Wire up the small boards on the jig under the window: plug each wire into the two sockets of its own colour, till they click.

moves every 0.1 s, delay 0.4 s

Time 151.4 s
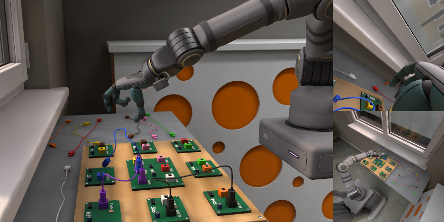C512 R475548457479596519408475528035t513507596i513572597m505536562e583483453

R488497496498475494500i501495500
R487497495499475494500i500497500
R487498495499474494500t500502500
R488499495499474494500t501504499
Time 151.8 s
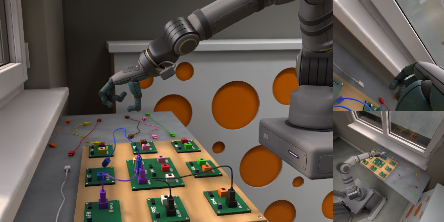C512 R474546457482597514402482504019t514517590i514560591m505536562e580475464

R489501496498474493500t500501499i500499500
R489503496498474493500t500503499i501496499m500500498
R490505497498475494500t500501500i500499500m500501500
R492508497498475494500t500504499i500497499m500500499
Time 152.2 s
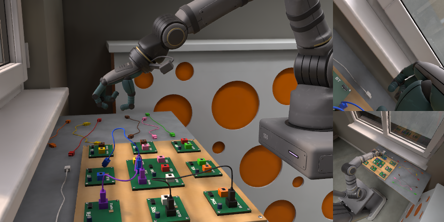C512 R470546455486599509403488479016t514518591i514557591m505536562e572472476

R494509498498475494500t500501501i499502501m500500501
R496511499498474493500
R497512500498474493500
R497512501498474494500i500501500
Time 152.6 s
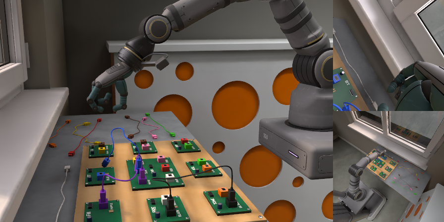C512 R467547453491600505411494454012t514521590i515555591m505537562e564473487

R498512501498474494500
R498512501498475494500
R499513501499475493500
R499517501499476494500
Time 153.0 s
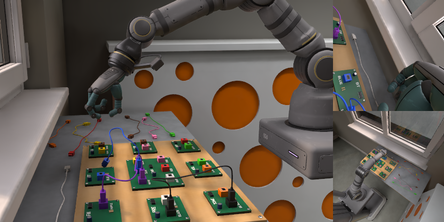C512 R466550453498600502426499433012t514522591i514556592m505537562e556478495

R500522501499479494500
R500527501499485496500
R500529500
R500527500
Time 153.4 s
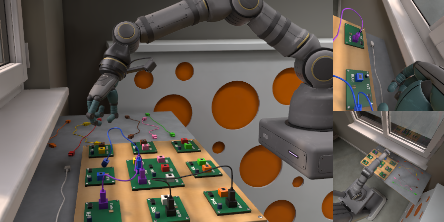C512 R466554453504600500446502416012t514522591i514557592m505537562e549486499

R500522500
R500514500
hold
hold
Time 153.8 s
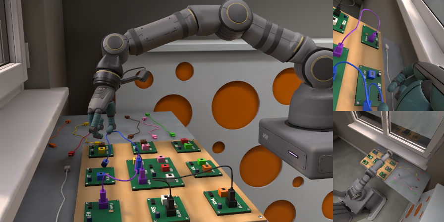C512 R466562453508600500460504408012t514522591i514557592m505537562e543496500

hold
hold
hold
hold
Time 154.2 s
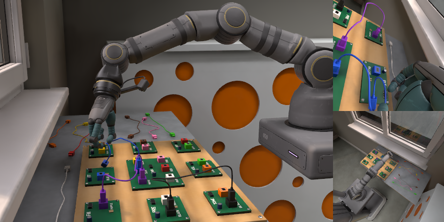C512 R466566453508600501461504408012t514522591i514557592m505537562e542498500

R500491501
R500481501
R500465501
R500454500
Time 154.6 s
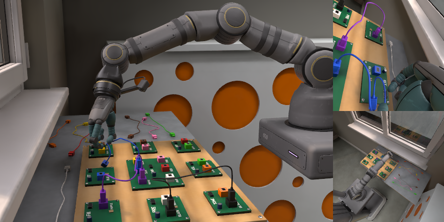C512 R466566453508600501460504408012t514522591i514557592m505537562e542498500

R500452500
R500456500
R500465501
R500474501
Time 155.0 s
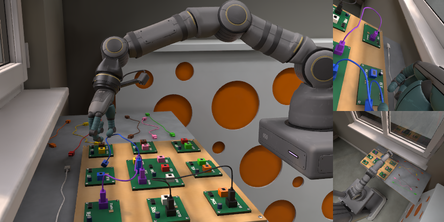C512 R466561453508600501460504408012t514522591i514557592m505537562e542497500

R500484501
hold
hold
hold
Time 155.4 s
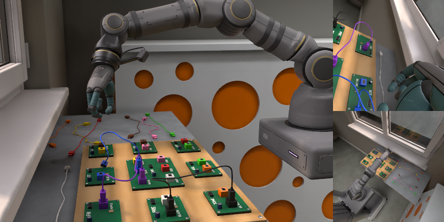C512 R466548453508600501460504408012t514522591i514557592m505537562e544493499

hold
hold
hold
hold
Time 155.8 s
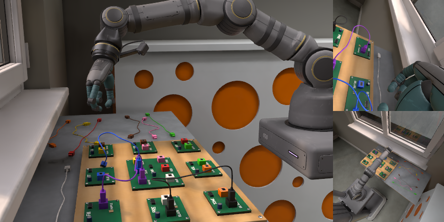C512 R466545453508600501460504408012t514522591i514557592m505537562e545492499

B507499500
B520498500
R499500500 B532497499
B533497499
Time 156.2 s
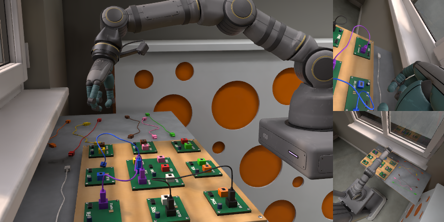C512 R466545453508600501460504408012t514522591i514557592m505537562e545492499

B522498499
hold
hold
hold
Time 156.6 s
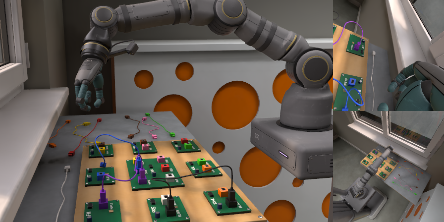C512 R457545452508600501460504408012t514522591i514557592m505537562e538492498

hold
hold
hold
hold
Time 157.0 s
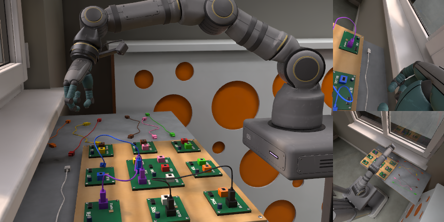C512 R454545452508600501460504408012t514522591i514557592m505537562e533492498

hold
hold
hold
hold
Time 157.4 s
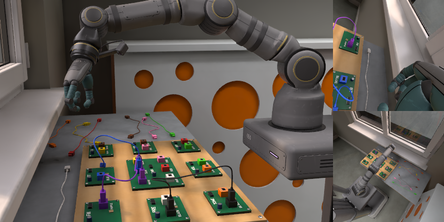C512 R454545452508600501460504408012t514522591i514557592m505537562e533492498

hold
R508500499
R516500497501498500500
R526503494504493499500
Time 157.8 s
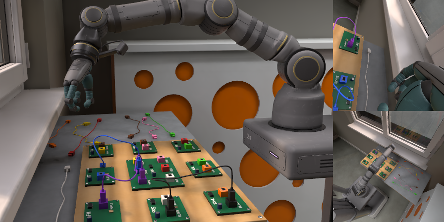C512 R454545452508600501460504408012t514522591i514557592m505537562e533492498

R531508493507487499500
R527519493509482498500
R520529494510480498500
R511538496510480497500
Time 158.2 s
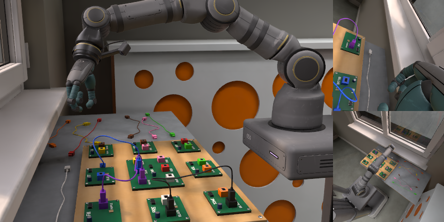C512 R456545451508600501461504408012t514522591i514557592m505537562e534490498

R505543498509483498500
R502541499507488498500
R500537500
R500529500
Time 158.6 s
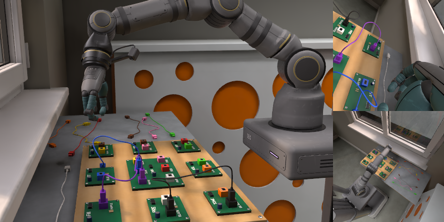C512 R464551450508599511477513403012t514522591i514557592m505537562e536488497

R500522501500499500500
R500514501
hold
hold
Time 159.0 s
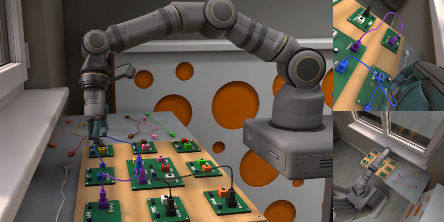C512 R465563449509598519490520403012t514522591i514557592m505537562e532494494

hold
hold
R500491500500501500500
R500482500501503501500
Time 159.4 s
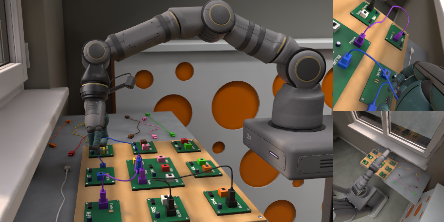C512 R465567449508598519491520402012t514522591i514557592m505537562e531497494

R500476500502508503500
R501475500503515506500
R501476500504520508500
R501477500505523509500
R501478500505524510500
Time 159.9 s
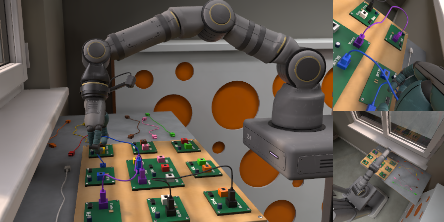C512 R465566449508598519490520403012t514522591i514557592m505537562e531496494

R500478500505525510500
R500478500505525510500
R500479500505525510500
R500482500504524510500
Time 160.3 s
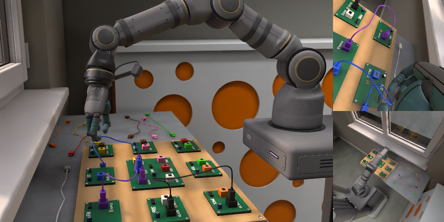C512 R465559449505597522472522407012t514522591i514557592m505537562e536487494

R500488501504524510500
R500498501505524509500
R500508501505525509500
R500515500505525509500
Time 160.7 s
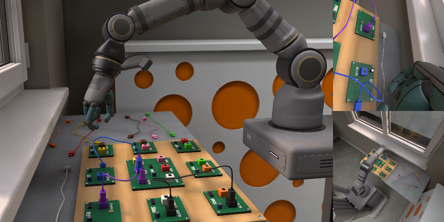C512 R465552449502596526447523419012t514522591i514557592m505537562e544479490

R499520500505524510500
R499524500505523510500
R499528500504521509500
R499531500503515506500
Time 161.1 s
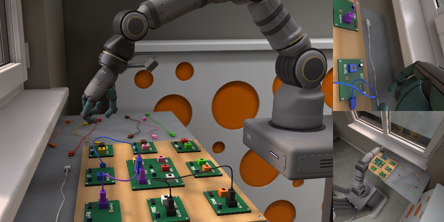C512 R465551450500595531426520436012t514522591i514557592m505537562e550475485

R500532501
R500528501501504502500
R500523501
R500515501
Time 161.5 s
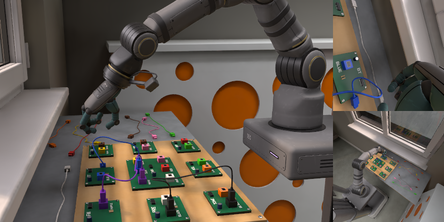C512 R464557450499593536411515457012t514522591i514557592m505537562e552477476

hold
hold
hold
hold
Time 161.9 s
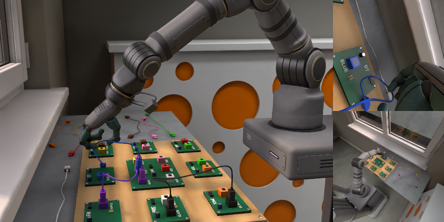C512 R464566450499593537408513464012t514522591i514557592m505537562e552480470

hold
hold
R500499500503501500500
R499499498506503501500
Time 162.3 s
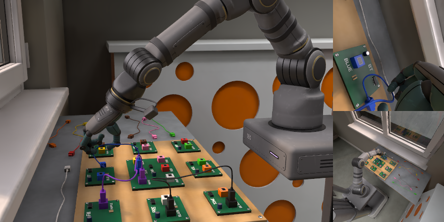C512 R464568450498593538408513464012t514522591i514557592m505537562e551481470

R499500497511506501500
R498500495515508502500
R498501495518510503500
R498502496519511503500
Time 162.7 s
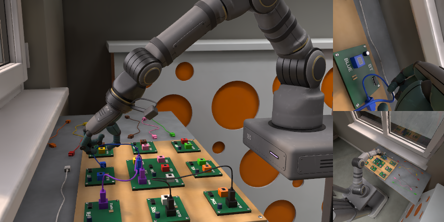C512 R464568450498593538407513464012t514522591i514557592m505537562e551481470

R499503496519511504500
R499504497517510503500
R499505497513507503500
R499506498509505502500
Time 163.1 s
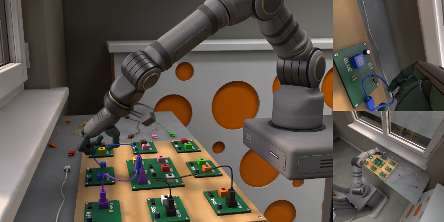C512 R464568449500587549405516473012t514522591i514557592m505537562e551485463

R499505499
hold
hold
hold
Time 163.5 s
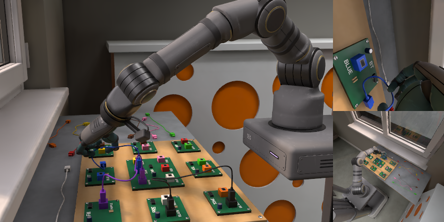C512 R464569448504577564402516486012t514522591i514557592m505537562e551494456

hold
hold
hold
R500501502501502501500
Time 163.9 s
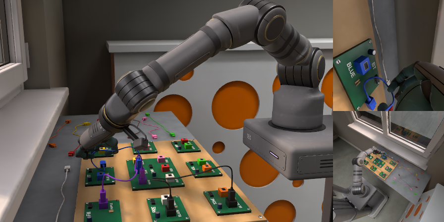C512 R464570448504574567402516489012t514522591i514557592m505537562e550497454

R500503504503505503500
R500505506505509506500
R500507507507512508500
R500509509509515509500
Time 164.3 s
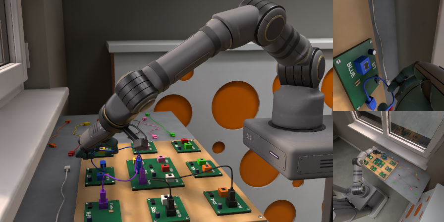C512 R464570448504574567402516489012t514522591i514557592m505537562e550497454

R500510509510516510500
R500510510509515509500
R500509509508513508500
R500509509505509506500
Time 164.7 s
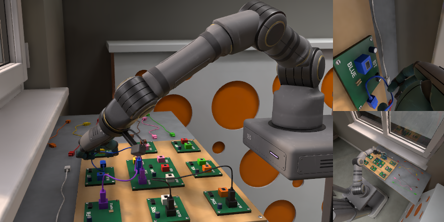C512 R464571449506571570401512496012t514522591i514557592m505537562e550500452

R500508508
R501508508
R501507507t501500499
R501505505
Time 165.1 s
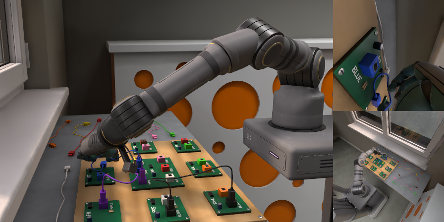C512 R464574452511565575401502513012t514522591i514557592m505537562e548510450

hold
hold
hold
hold
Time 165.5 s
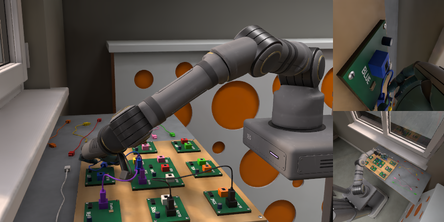C512 R464577454512564576402498517012t514522591i514557592m505537562e548513449

hold
hold
Rt500505501i501495500
hold
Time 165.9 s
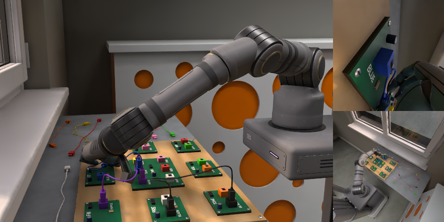C512 R464577455512564576401498517012t515522590i514557592m505537562e548513449

Rt500504500i500495500
Ri500495500
Rt500502500i500495500
Ri501495500
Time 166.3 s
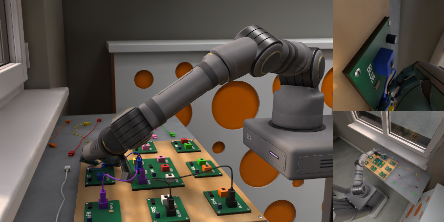C512 R464577455512564576401498517011t515523590i515556592m505537562e548513449

Rt500500499i500497499
Rt500505497i501494497m500500498
Rt501509496i502491495m500500497
Rt501510496i502491495
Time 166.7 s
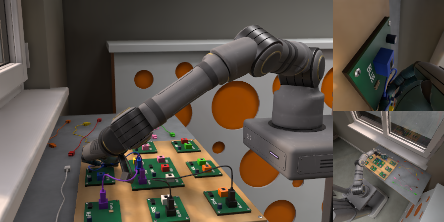C512 R464577455512564576401498517004t514526591i515550592m505537562e548513449

Rm500500497
Rt501510495i501491495
Rt501511495i501490495m500500497
hold
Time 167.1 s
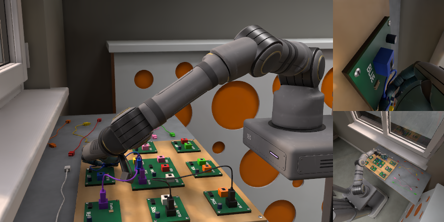C512 R464577455512564576401498517003t514526591i515548592m505537561e548513449

Rm500500497
hold
R500498501
R500494501m500501498
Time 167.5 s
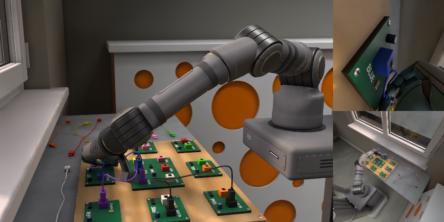C512 R464577455512564576401498517003t515526591i515548592m505537557e548513449

R500488501
R500481501
R500479501
R500479501
R500484501
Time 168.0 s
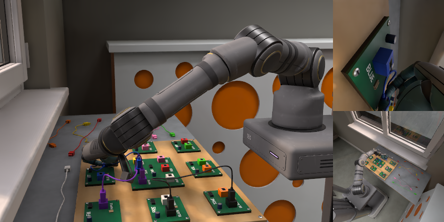C512 R464577455512564576401498517003t515526591i515547592m505537554e548512449

R499489501
hold
hold
hold
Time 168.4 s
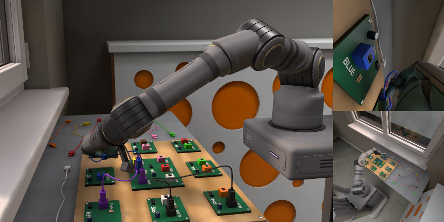C512 R464572455512564576401498517004t515526591i515547592m505538553e549509450

hold
R500491501500501500500
R500482501499502501500
R500474501496505506500
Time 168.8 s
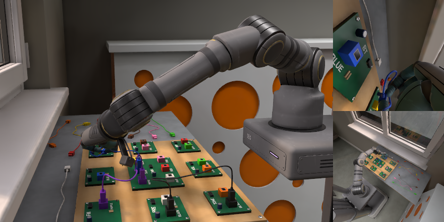C512 R464569455512564576401498517004t515526591i515547592m505538553e549508450

R500470502492509511500
R500471502489512515500
R501473502487514517500
R501475503486514518500
R501476503486514519500
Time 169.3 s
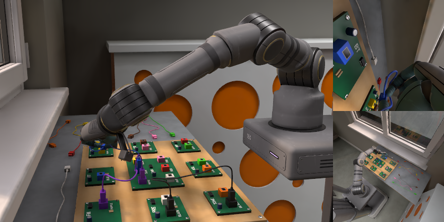C512 R464565455513564575402497519004t515526591i515547592m505538553e550506450

R500476503486514519500
R500476502486514518500
R500476501486515518500
R500476499486515518500
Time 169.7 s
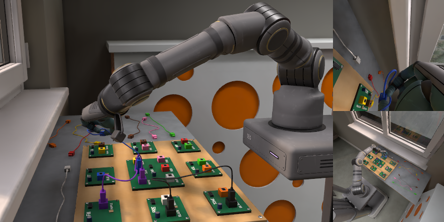C512 R464558455510575565407485532004t515526591i515547592m505538553e552500451

R501479495486515518500
R501481491486515519500
R502485487485515519500
R502489484485515519500t502514493i502492495
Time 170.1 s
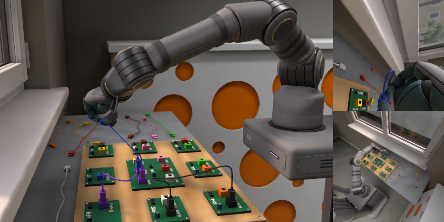C512 R465551454503585553416474548004t515525592i516546592m505538553e555496451

R503494483485515518500
R505499481486514518500
R505500480486514518500
R505501481486514518500
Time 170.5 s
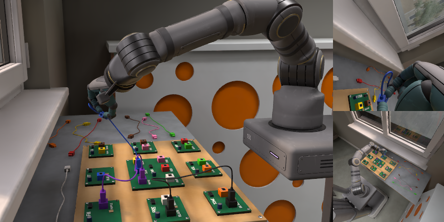C512 R465546451493591540431467564004t514525592i516546592m505538553e557494451

R504503481486514518500
R504507482486515518500
R504510484486515518500
R504513486486515518500
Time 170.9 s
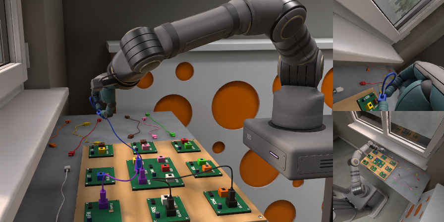C512 R466545446481594528448466579004t515525592i516546592m505538553e559495449

R503516489486514518500
R503519492486514518500
R502521495486514519500
R503523498486514518500
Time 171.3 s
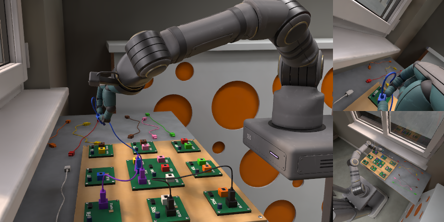C512 R467547439466592518467471590004t515525592i516546592m505538553e560497447

R502527500486514518500
R502532500488512515500
R501535501491509511500
R500535501
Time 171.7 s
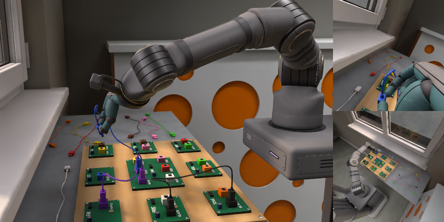C512 R467552436451587511486480597004t515525592i516546592m505538553e562500445

R500530501
R500524501
R500515501
R500508501
